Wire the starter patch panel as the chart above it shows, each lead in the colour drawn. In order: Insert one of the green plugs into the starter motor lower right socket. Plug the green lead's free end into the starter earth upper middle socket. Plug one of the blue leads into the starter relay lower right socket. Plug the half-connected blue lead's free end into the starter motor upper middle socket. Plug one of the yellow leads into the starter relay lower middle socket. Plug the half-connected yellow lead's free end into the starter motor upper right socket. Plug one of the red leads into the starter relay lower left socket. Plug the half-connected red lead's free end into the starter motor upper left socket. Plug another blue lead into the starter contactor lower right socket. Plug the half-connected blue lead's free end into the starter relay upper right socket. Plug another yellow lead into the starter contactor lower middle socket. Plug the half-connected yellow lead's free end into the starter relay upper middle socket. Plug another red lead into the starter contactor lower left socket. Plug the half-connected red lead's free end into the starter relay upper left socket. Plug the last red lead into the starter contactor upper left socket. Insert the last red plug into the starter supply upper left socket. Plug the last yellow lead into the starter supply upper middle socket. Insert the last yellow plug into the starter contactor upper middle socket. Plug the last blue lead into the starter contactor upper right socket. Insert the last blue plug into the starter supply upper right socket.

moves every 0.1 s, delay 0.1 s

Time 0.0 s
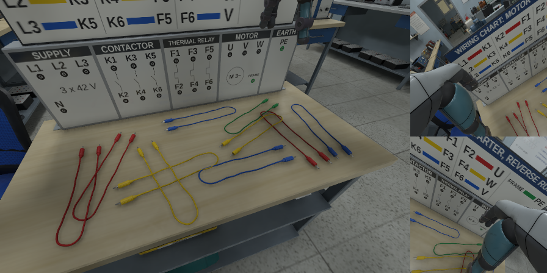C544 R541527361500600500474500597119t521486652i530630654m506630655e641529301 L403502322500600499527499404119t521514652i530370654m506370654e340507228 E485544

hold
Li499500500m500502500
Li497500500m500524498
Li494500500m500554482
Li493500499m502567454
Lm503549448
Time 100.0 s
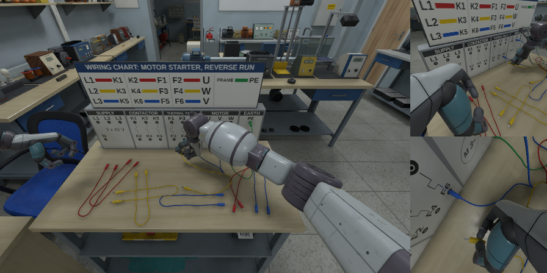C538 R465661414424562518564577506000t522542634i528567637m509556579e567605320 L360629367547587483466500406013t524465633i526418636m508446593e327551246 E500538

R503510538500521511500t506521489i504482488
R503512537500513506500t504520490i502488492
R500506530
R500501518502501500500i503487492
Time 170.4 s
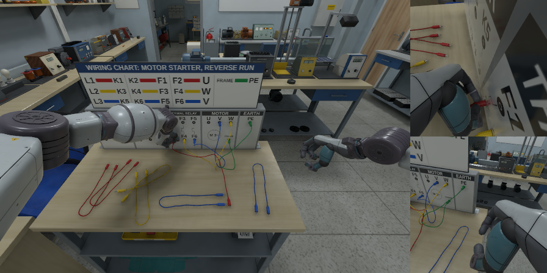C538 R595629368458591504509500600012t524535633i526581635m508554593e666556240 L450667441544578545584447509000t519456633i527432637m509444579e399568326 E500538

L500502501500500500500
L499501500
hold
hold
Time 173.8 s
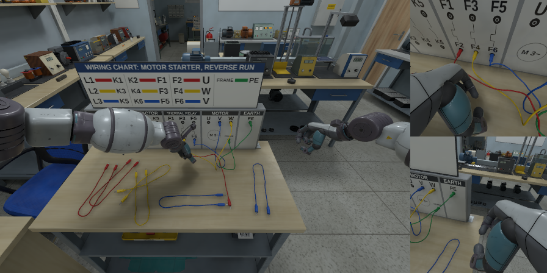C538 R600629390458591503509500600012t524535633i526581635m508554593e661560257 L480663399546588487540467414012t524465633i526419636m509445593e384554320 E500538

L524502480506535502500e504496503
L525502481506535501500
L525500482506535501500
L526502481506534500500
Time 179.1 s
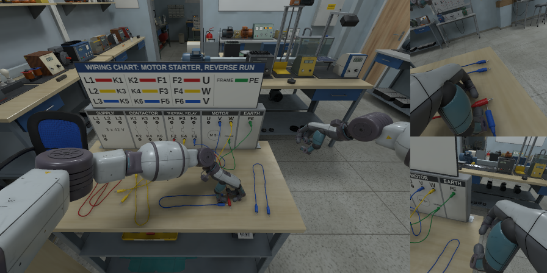C538 R600629390458591503509500600012t524535633i526581635m508554593e661560257 L523685358503595469400500491012t524464633i526419636m509445593e407592321 E500538

Li500505500
Li500505500
Li501505500
Lt500498500i501505500
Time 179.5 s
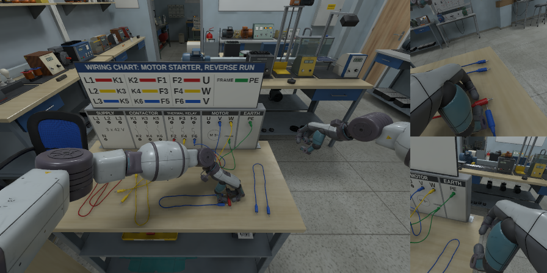C538 R600629390458591503509500600012t524535633i526581635m508554593e661560257 L523685357503595469400500491005t524461633i527425636m509445593e406592321 E500538

Lt500497500i501505500
Lt500497501i501505500
Lt500501500i500501499
Lt500495498i500505497m500500498
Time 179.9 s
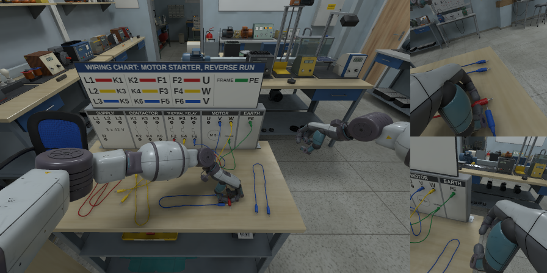C538 R600629390458591503509500600012t524535633i526581635m508554593e661560257 L523685358503595469400500491001t525459633i528430636m509445593e406592321 E500538

Lt501489495i502511493m500501496
Lt502484492i503515491
Lt502485493m500500496
Lt502485494i502513494m500500496
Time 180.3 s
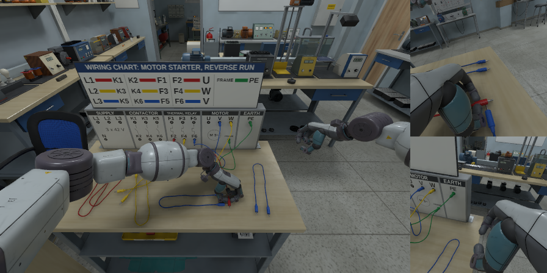C538 R600629390458591503509500600012t524535633i526581635m508554593e661560257 L523685357503595469400500491000t524458632i529432634m509446589e406592321 E500538

Lt502488495i501511495m500500496
Lt502489496i500509496m500500496
Lt502488494i499510494m500500496
L500502500t502486493i500512493m500500496
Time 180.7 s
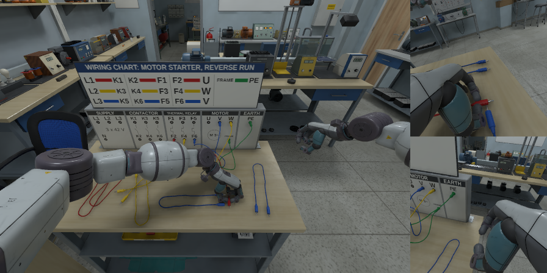C538 R600629390458591503509500600012t524535633i526581635m508554593e661560257 L523685357503595469400500491000t524458633i529432635m509446585e406592321 E500538

L500495501500499500500t503483492i502514492m500500496
L499483502500498500500m500499497
L496471508500492501500t503485493i503513492m500499498
L492465516500482503500t502490495i501510494m500499498e482464506
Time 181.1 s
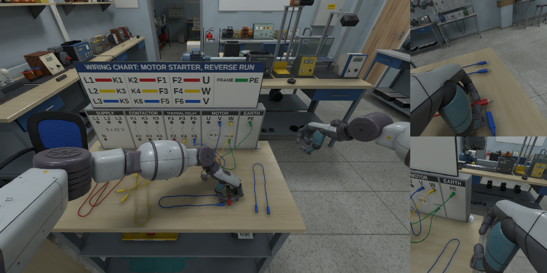C538 R600629390458591503509500600012t524535633i526581635m508554593e661560257 L523681358503595469401500489000t524457632i529432636m509445580e403588321 E500538

L490468521499474504500t501493497i500508496m500499498e481456507
L491475520498470504500t502491496i502509495m500499499
L491483518498470504500t502489495i502511494
L492486518498471504500t502487494i502513493
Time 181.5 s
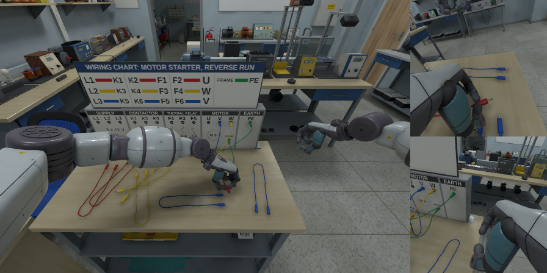C538 R600629390458591503509500600012t524535633i526581635m508554593e661560257 L520670365508595470410494458000t524457633i527432636m509444578e398574324 E500538

L491487517497472504500t502485493i502514491
L491488516496470504500t502484492i503515490e494487499
L491486519496468504500e489507494
L490486520495466503500t503482491i497516491e491510495
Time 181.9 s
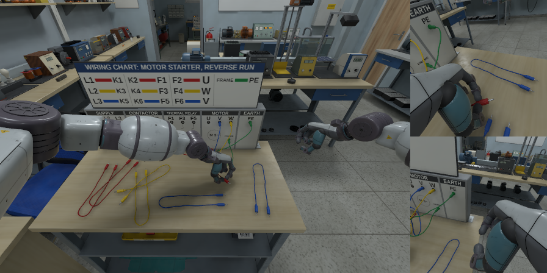C538 R600629390458591503509500600012t524535633i526581635m508554593e661560257 L516664373515594470435487425000t524457633i533433635m509444578e396562325 E500538

L489486521495465503500e497502498
L489485521494465503500e501497500
L491485521494464502500e504496502
L491486520494464501500e506497504
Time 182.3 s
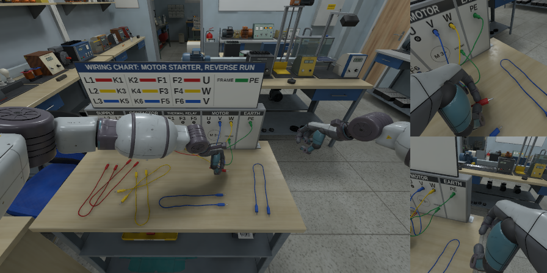C538 R600629390458591503509500600012t524535633i526581635m508554593e661560257 L512657383527593474486477404000t524456633i529432636m509444578e394564324 E500538

L490486520494465500500e508498504
L490485520494465500500e509497504
L490486519493465499500e512497505
L491487518493465498500e512499505
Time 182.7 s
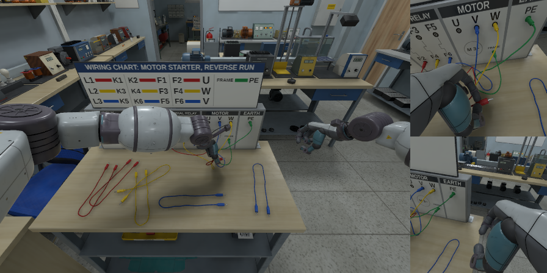C538 R600629390458591503509500600012t524535633i526581635m508554593e661560257 L508651391539590483534468411000t524456633i529432636m509444578e397563325 E500538

L492486519494464497500e512498505
L492486519495465497500e513499506
L492487519495465496500t505483491i502517489e514500506
L493487520495465495500e515501505
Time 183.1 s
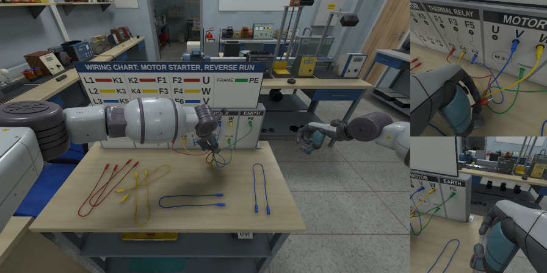C538 R600629390458591503509500600012t524535633i526581635m508554593e661560257 L505646399548588496567461437000t524456633i529432636m509444578e400562327 E500538

L493488521496465495500e517501505
L494490523497465495500e519503506
L495491526498466495500e521504507
L496491534499471495500e524502507
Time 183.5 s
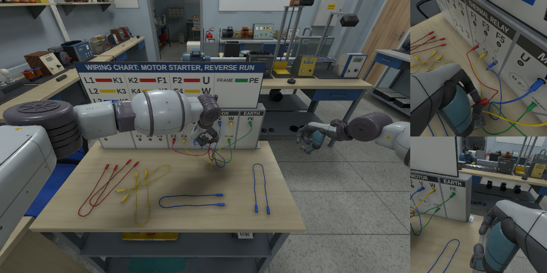C538 R600629390458591503509501600012t524535633i526581635m508554593e661561257 L502640411551584521586451485000t525457633i527432636m509444578e409563330 E500538

L497494540499478496500e529501507
L498497539500486498500e529501507
L499501531e524502505
L500502520
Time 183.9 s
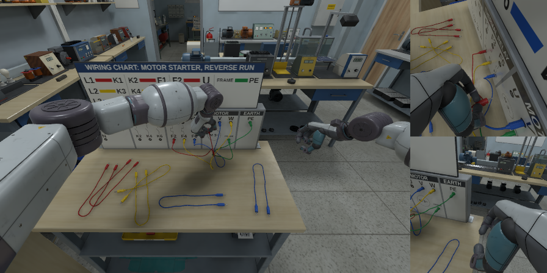C538 R600629390458591503509501600012t524535633i526581635m508554593e661560257 L500638427547582533584447511000t525457633i527432636m509444578e420564332 E500538

L500499509501500500500
hold
Lt503486493i503513493
Lt503490495i502509495m500500499
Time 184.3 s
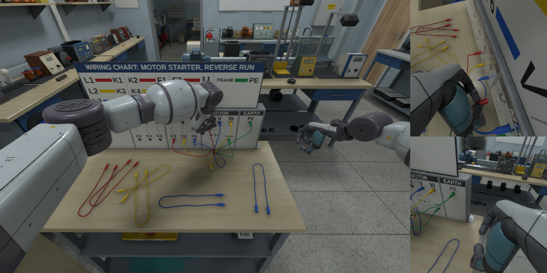C538 R600629390458591503509501600012t524535633i526581635m508554593e661560257 L500638430547581534584447511000t525457633i527432636m509444578e422564333 E500538

L500500501500501500500
L500500503500502500500t502490495i498510494m501500500
L500499504501503500500i500509495m500500501
L499499504501504500500
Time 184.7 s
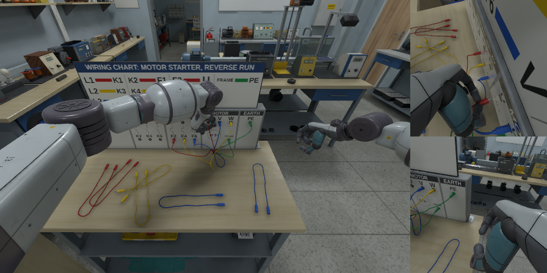C538 R600629390458591503509500600012t524535633i526581635m508554593e661560257 L500638431548581533584447509000t525457634i527432636m509444577e422564333 E500538

L499499504500505500500
L499499505500505500500
L500499505501505500500
L500499505501505500500
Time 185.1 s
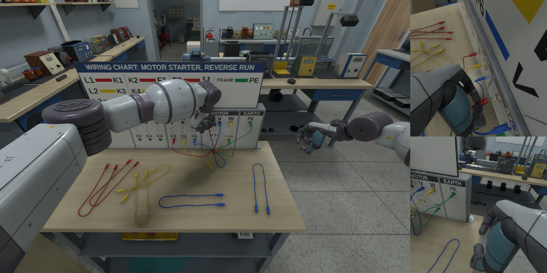C538 R600629390458591503509500600012t524535633i526581635m508554593e661560257 L500637433550581530585447503000t525457634i527432636m509444578e422564333 E500538

L500499504
L500500505
L500500505500501500500
L500500505
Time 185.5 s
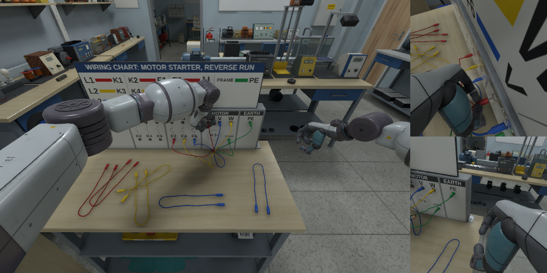C538 R600629390458591503509500600012t524535633i526581635m508554593e661560257 L500637435551581529585447499000t525457634i527432636m509444578e422564333 E500538

L499500504
Lt502487494i502511494
Lt503485493i503513493
L500500502t503483491i503515491
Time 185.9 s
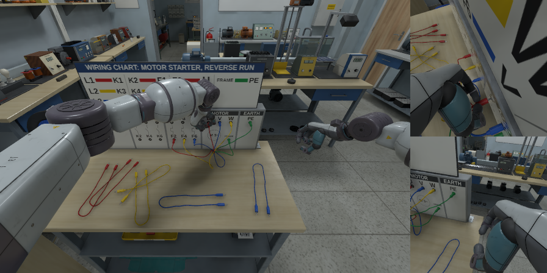C538 R600629390458591503509500600012t524535633i526581635m508554593e661560257 L500637436552581528585447498000t525457633i527432636m509444578e423564333 E500538

Lt504481490i503518489
Lt504480489i501521486
hold
Lt505480488i504520486
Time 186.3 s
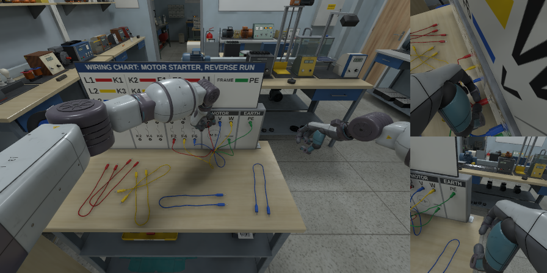C538 R600629390458591503509500600012t524535633i526581635m508554593e661560257 L500637436551581528585447499000t524456633i528432637m509444578e423564333 E500538

hold
hold
hold
hold
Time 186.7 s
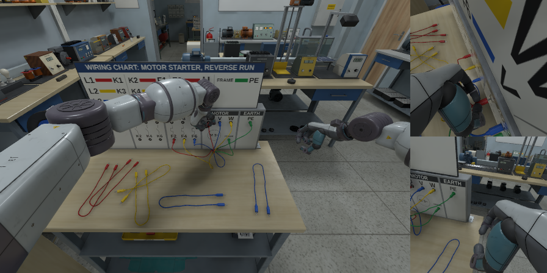C538 R600629390458591503509500600012t524535633i526581635m508554593e661560257 L500637436551581529585447498000t524456633i527432636m509444578e423564333 E500538

hold
Lt503479488i505521485
L500500503i505522485
L500500505
L500500506502499500500t503478488
L500500506503498500500
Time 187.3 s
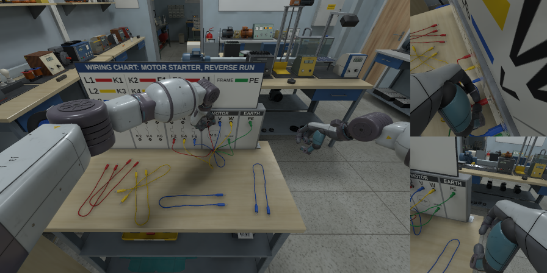C538 R600629390458591503509500600012t524535633i526581635m508554593e661560257 L500637437551581529585447498000t524456633i527432637m509444578e424564333 E500538

L500499507504498500500
L500499508503498500500
L500500509
L500500510
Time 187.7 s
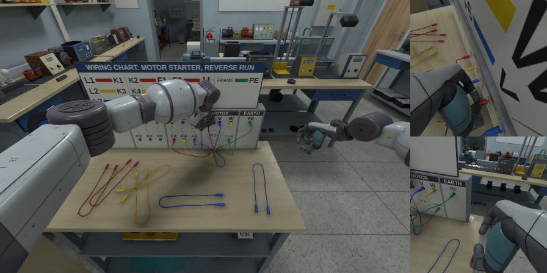C538 R600629390458591503509500600012t524535633i526581635m508554593e661560257 L500637438550580534585447499000t522456633i527431637m509444578e424565334 E500538

L500500510
L500500510
L499500511
L499500512
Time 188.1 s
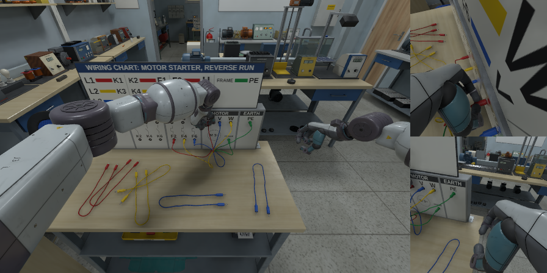C538 R600629391458591503509500600012t524535633i526581635m508554593e661560258 L500637440550580534585447499000t520456633i527431637m509444578e426565334 E500538

L499500514
L500503502500500500500
hold
hold
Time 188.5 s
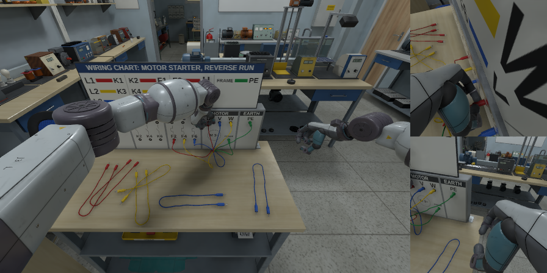C538 R600629391458591504509500600012t524535633i526581635m508554593e661560258 L500637440550579534585447499000t519455633i527431637m509444578e425565334 E500538

L500502502
hold
L500502502
L500502501
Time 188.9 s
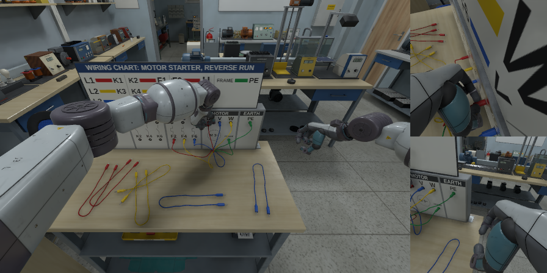C538 R600629390458591503509500600012t524535633i526581635m508554593e661561257 L500637440550580534585447499000t520456633i527432637m509444578e425565333 E500538

L500502500
L500502499
hold
hold
Lt503489495i502512493
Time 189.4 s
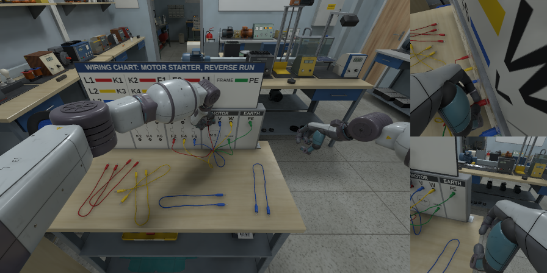C538 R600629390458591503509501600012t524535633i526581635m508554593e661560257 L500637439550580534585447499000t520456633i527432637m509444578e425565333 E500538

L500502500t499500500i500501500
L500501500t500501500i500499500
L499500497
L497495489t501500500i500498500
L494490479t500501500
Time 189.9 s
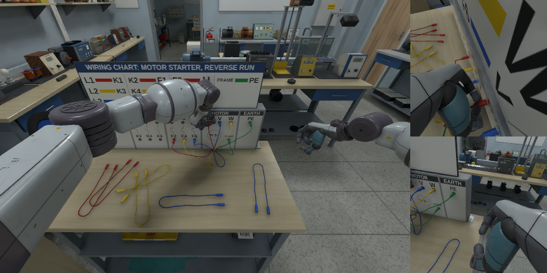C538 R600629390458591503509501600012t524535633i526581635m508554593e661560257 L499637438550580534585447499000t521458633i527431637m509444578e422565333 E500538

L493485464500503500500t500504500i500495500m500500501e463490493
L495486450500507501500t502507500i499490499m500501506e457488490
L498490446500516503500t503509500i499489498m500500507e458490489
L502497450499525504500t503506500m500500507e464494489
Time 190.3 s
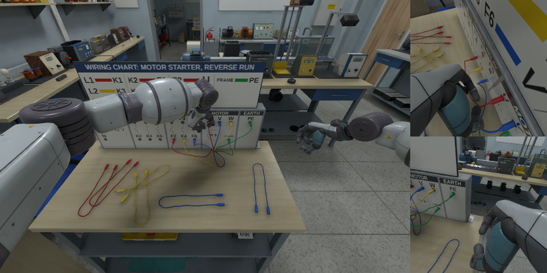C538 R600629390458590503509500600012t524535633i526581635m508554593e661560257 L498632425551580532585448495006t521461633i527426637m509444580e410562330 E500538

L505501459499531505500t502502500m500500507e471495490
L508502466501533505500t501499500i499500500m500501506e477495492
L510505470502534505500m500501506e482496493
L512507471502535505500t500499500e486498494
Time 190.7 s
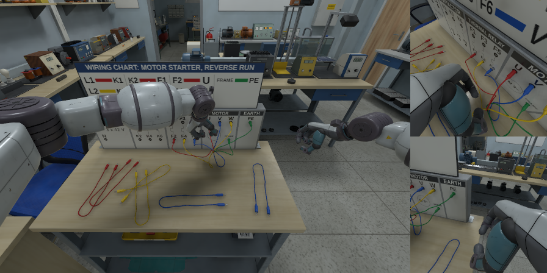C538 R600629390458591503509501600012t524535633i526581635m508554593e661560257 L500632404554584509577455456014t524466633i526418635m509445590e396559325 E500538

L514506474503535504500t500499500e490499495
L516509476503534504500e493501497
L519512478504533503500e496504498
L521513481505534502500e499504499
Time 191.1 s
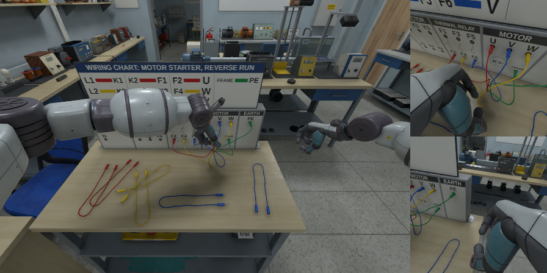C538 R600629390458591503509501600012t524535633i526581635m508554593e661560257 L506635393547587487549462421012t524465633i526419635m509446593e393559324 E500538

L522514482505534501500e502505500
L523515483505533501500e505507502
L524515483505533500500e507508502
L524515484506534500500e508509503
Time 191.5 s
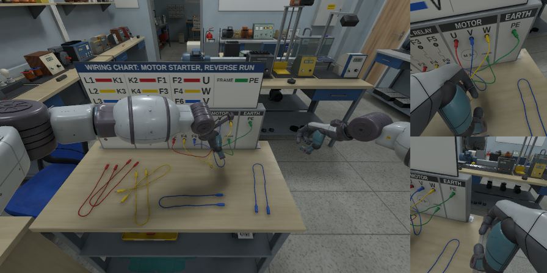C538 R600629390458591503509501600012t524535633i526581635m508554593e661560257 L515641384534590473506469405012t524465633i526419635m509446593e395561325 E500538

L524515484506534499500e509509503
L525517483505533498500e511512503
L525514484505533497500e513512503
L525514484505533497500e515514503
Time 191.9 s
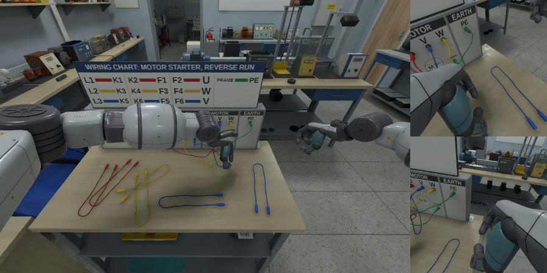C538 R600629390458591503509500600012t524535633i526581635m508554593e661560257 L525647377520592467459477412012t524465633i526419635m509446593e400565326 E500538

L525517482504534496500e518520503
L525515483504534495500e519523503
L525514483504533495500
L525516482503533495500
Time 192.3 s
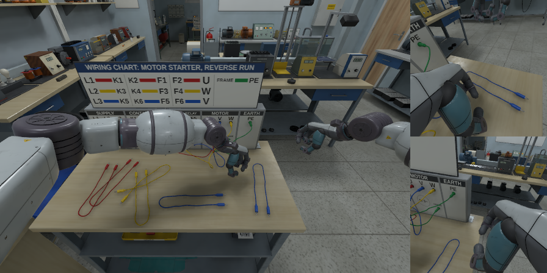C538 R600629390458591503509500600012t524535633i526581635m508554593e661560257 L535654369509594466421486441012t524465633i526419635m509446593e409574328 E500538

L525515482503533495500
L525517481502534495500
L525521479501533495500e540529498
L526527478501531495500e543528497
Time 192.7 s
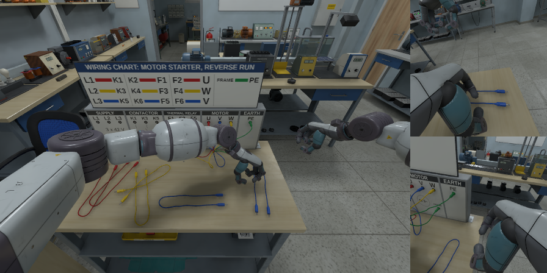C538 R600629390458591503509500600012t524535633i526581635m508554593e661560257 L545661361499595468401494485012t524465633i526419635m509446593e423587327 E500538

L523533480501524495500e539527495
L517538482500517497500e533526493
L508533489500509499500e521519493
L503525494e511513494
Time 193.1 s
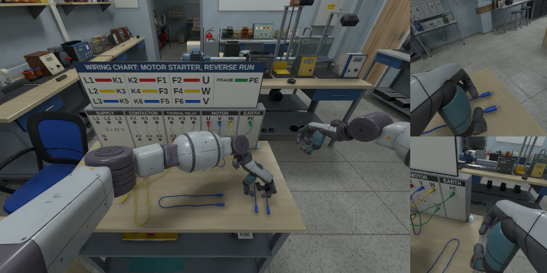C538 R600629390458591503509500600012t524535633i526581635m508554593e661560257 L553675353495595469401500517012t524465633i526419635m509446593e437597325 E500538

L499514497e503507497
L499505499500500500500
hold
hold
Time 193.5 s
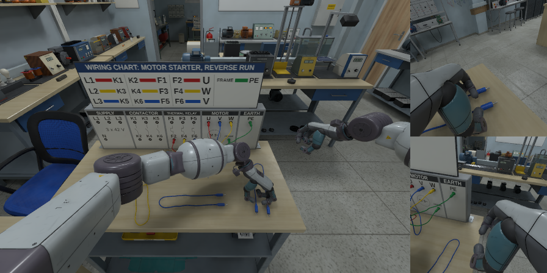C538 R600629390458591503509500600012t524535633i526581635m508554593e661560257 L553680353495595469402500518012t524465633i526419635m509446593e438600324 E500538

hold
hold
L500502503
L500506506
L500511505500499500500
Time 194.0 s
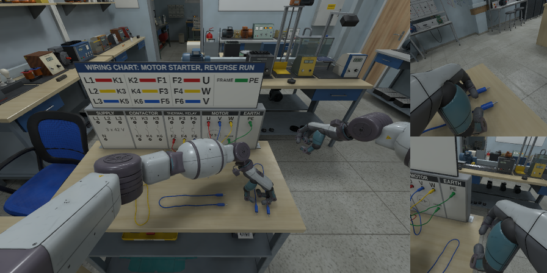C538 R600629390458591503509500600012t524535633i526581635m508554593e661560257 L553681353495595469402500518012t524465633i526419635m509446593e439600324 E500538

L500513501500498500500
L499510495
L498505491
L498502490
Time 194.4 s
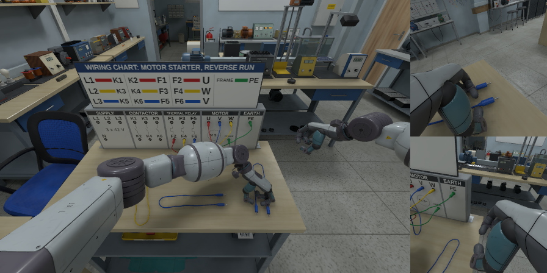C538 R600629390458591503509501600012t524535633i526581635m508554593e661560257 L553685353495595469401500516012t524465633i526419635m509446593e438602322 E500538

L499501492
hold
L500501499
hold
